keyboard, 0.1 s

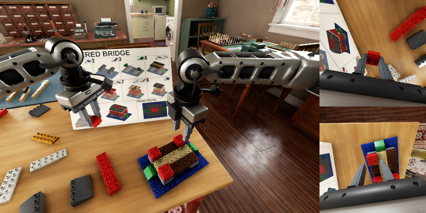R 68 315 277, -1 100 0, 51 0 -86, 38. L -219 297 316, 0 100 0, -35 0 -94, 30. Base. Camera 404, 0 62 79, 100 0 0

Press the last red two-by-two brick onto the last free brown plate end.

L> x30 B 0 0 -0.5
